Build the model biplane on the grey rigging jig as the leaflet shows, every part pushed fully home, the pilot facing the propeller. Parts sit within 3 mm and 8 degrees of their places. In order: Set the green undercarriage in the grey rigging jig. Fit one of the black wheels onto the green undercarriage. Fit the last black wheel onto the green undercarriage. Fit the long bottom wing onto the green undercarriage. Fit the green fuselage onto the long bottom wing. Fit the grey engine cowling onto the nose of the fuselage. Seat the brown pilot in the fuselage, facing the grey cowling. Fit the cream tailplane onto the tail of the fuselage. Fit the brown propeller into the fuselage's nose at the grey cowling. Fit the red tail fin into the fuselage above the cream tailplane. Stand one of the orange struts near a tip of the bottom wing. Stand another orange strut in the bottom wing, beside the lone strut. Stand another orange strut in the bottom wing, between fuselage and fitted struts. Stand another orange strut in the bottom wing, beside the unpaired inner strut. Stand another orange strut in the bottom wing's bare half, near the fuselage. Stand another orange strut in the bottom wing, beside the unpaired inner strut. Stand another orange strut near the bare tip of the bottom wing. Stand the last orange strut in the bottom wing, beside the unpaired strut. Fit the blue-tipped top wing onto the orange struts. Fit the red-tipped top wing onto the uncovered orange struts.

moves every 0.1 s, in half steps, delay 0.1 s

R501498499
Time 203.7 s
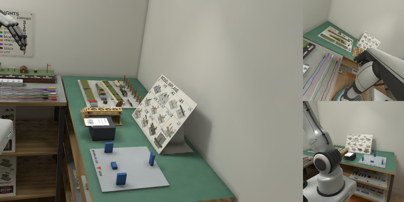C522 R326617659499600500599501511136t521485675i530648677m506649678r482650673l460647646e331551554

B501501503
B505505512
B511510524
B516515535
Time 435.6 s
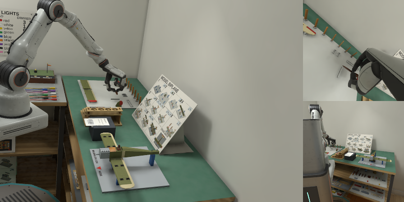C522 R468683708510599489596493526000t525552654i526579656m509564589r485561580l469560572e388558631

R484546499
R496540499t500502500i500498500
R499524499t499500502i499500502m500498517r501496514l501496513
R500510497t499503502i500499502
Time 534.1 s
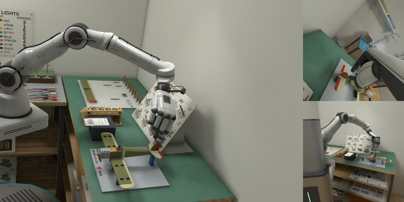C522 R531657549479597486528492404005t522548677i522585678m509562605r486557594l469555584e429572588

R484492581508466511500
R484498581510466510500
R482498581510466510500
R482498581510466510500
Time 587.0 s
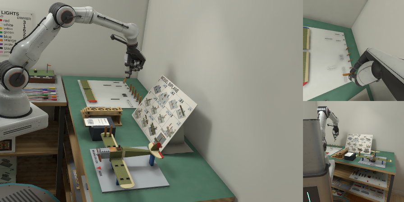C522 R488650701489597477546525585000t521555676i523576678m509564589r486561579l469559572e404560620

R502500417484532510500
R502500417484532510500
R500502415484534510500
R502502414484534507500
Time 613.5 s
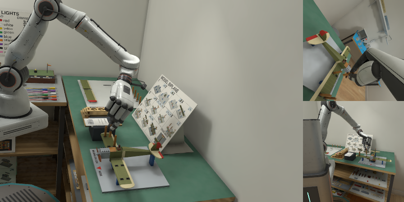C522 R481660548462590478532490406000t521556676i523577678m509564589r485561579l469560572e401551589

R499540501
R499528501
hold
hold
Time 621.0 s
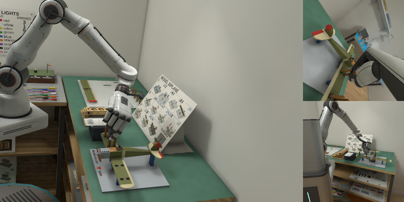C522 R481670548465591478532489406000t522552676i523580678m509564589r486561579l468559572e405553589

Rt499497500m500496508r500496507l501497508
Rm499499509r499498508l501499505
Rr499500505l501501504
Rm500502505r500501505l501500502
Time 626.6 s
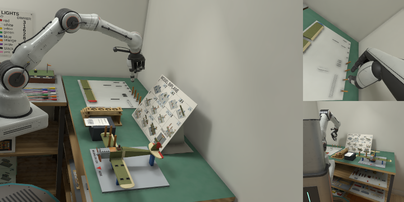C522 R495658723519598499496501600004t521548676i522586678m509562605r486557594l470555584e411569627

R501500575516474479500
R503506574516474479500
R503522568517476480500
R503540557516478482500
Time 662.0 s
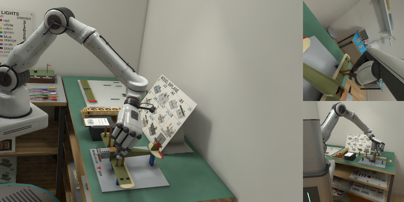C522 R493669515463590477531489406000t522557676i523577679m509564589r486561579l469560572e414560576

hold
R499502501
R499506501
hold
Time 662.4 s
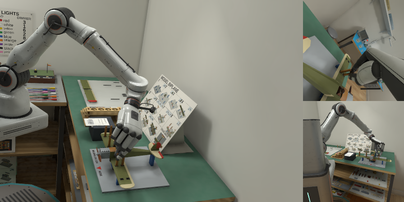C522 R493670515463590477531489406000t522557676i523577679m509564589r486561579l469560572e415560576

hold
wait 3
Rt501508497i501491497
Rt500499500i500499500
Ri500501500
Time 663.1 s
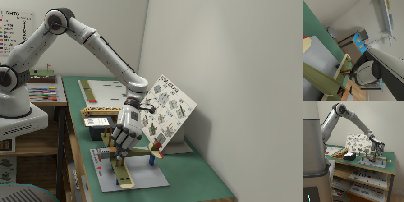C522 R493670515463590477531489406000t522556676i523578679m509564589r486561579l469560572e415560576

Rt500499500i500502500
Rt501499500i500502500
Rt501498500i500503500
Rt500493500i499507499m500499506r500498505l501498505
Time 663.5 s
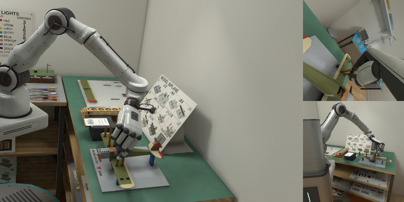C522 R493670515463590477531489406000t522554677i523580679m509564589r486561579l469560572e415561576

Ri499506499l500498504
Rt499496500i499504500m500498510r500498509l501497508
Rt500499500m500500506r500499506l500499505
Rm500502505r500500503l500501504
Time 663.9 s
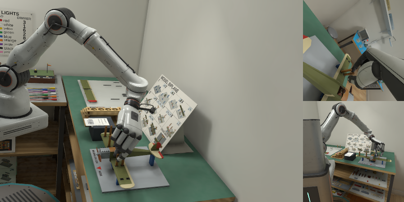C522 R493670515463590477531489406005t521548677i522586678m509562599r486558588l469556580e415561576

Ri500499500m500500503r500500503l500500502
Rm500500503r500499504l501500502
Rm500500503r500500503
Rm500500503r500500503l501499502
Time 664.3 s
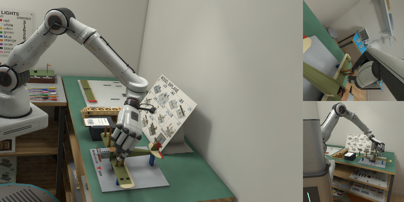C522 R493670515463590477531489406005t522548677i522585678m509563604r486558592l469557583e415560576

R497490500
R497472500
R497448503500498500500
R499426507501498501500l500500501
R500430523506492506500
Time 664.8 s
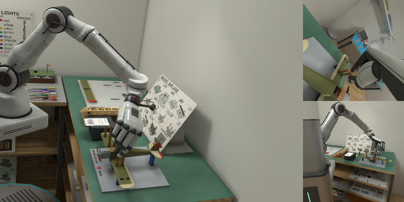C522 R493663515463590477532489406005t522548677i522585678m509562605r486557594l470556584e411557577

R504456547511482511500
R506484565517474514500
R506496571520472517500
R504498569520474517500
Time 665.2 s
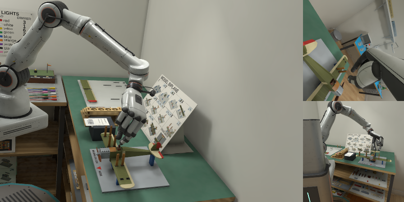C522 R494655526459589480546501411005t522548677i522585678m509562605r486557594l469556585e407554580

R506500571518474516500
R506500571520472514500
R506500571521472516500
R504498569521474516500
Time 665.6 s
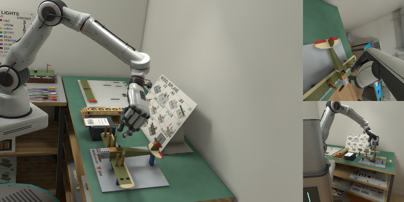C522 R495655541452586482562520424005t522548677i522585678m509562605r486557594l469556585e406554583

R506500571521474513500
R504500572520472511500
R504498572520472511500
R504498572518472510500
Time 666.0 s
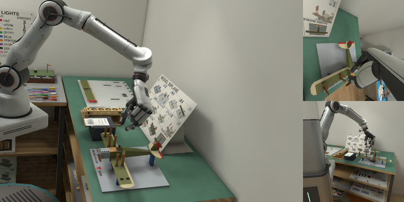C522 R496655557446582483574536443005t522548677i522585678m509562605r486557594l469556585e406554586

R504500572518470510500
R503500571518470510500
R504500572520470509500
R504500572518470507500
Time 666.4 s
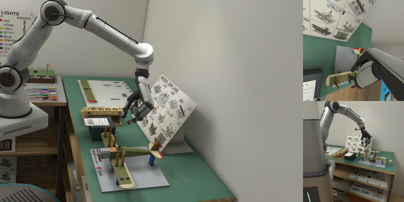C522 R497654572444580480581548467005t522548677i522585678m509562605r486557594l469556585e407554589

R503500574517470506500
R503500574518470504500
R501498572518470504500
R503498571518468504500
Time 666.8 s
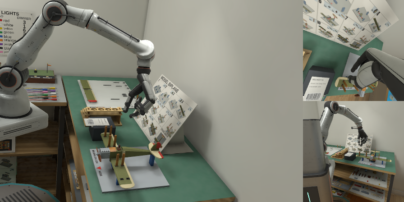C522 R498654588445580476583555493005t522548677i522585678m509562605r486557594l469556585e407555591

R501500572518468501500
R501500572518470501500
R501498572517470500500
R501498572517468500500
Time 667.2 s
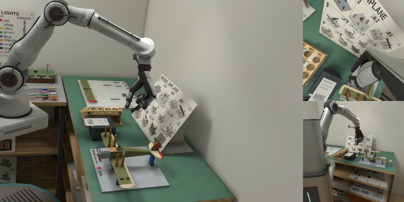C522 R499655604450582473580556521005t522548677i522585678m509562605r486557594l469556585e408555594

R501498575518468499500
R501498572517470497500
R501498575517468497500
R500498574517468494500
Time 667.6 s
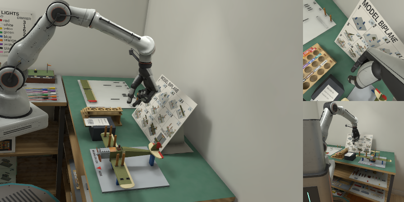C522 R500654620458586471572551546005t522548677i522585678m509562605r486557594l469556585e409556598

R500498574517468494500
R500498574516468493500
R500498574517470492500
R500498574517470492500
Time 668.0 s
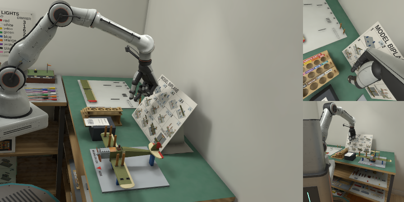C522 R501654637469591471559542569005t522548677i522585678m509562605r486557594l469556585e409557601

R499498572517470492500
R500498574517470489500
R498498575517470489500
R500498574516470487500
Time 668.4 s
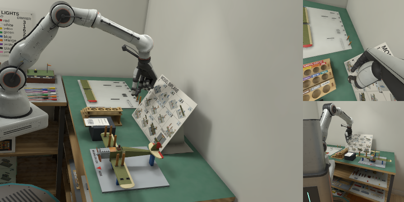C522 R502654653482595476543530585005t522548677i522585678m509562605r486557594l469556585e410558605

R500500574517470486500
R500498576516470484500
R500498576516470484500
R500500576516472484500
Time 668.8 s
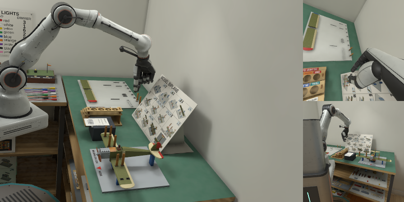C522 R503654671498599483524517596005t522548677i522585678m509562605r486557594l469556585e411560608

R500500576516472482500
R498498578517472480500
R500500579517472480500
R501502578516474479500
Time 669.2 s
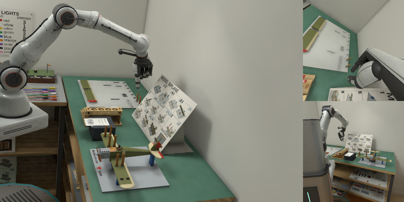C522 R504654688513599495504504600005t522548677i522585678m509562605r486557594l469556585e411562613

R500500579516474479500
R498502578516474479500
R500508576516474479500
R503522568514476480500
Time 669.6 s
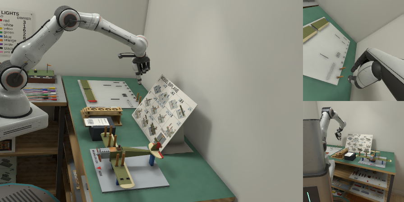C522 R505655707528596509484495599005t522548677i522585678m509562605r486557594l469556585e413565618

R501544558513480484500
R501558541510486487500
R499564524508490492500
R499560510
